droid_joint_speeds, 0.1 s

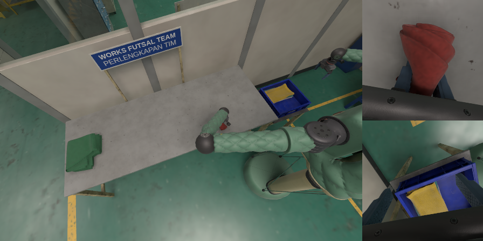R joints 68 82 -83 118 80 -77 -43, 597 -510 996, 0 1 -100, -98 18 0, 110. L joints 82 74 -123 117 67 -56 51, 536 460 814, 0 0 -100, 1 100 0, 29. Torso joints 811. Base. Camera 0 905 2160, 46 -7 -88, -33 -94 -9

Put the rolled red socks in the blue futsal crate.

[0.00, 0.00, 0.00, 0.00, 0.00, 0.00, 0.00, 0.00, 0.03, 0.04, 0.03, 0.04, 0.02, -0.05, -0.02, 0.74, 0.000, 0.000, 0.000, 0.00]
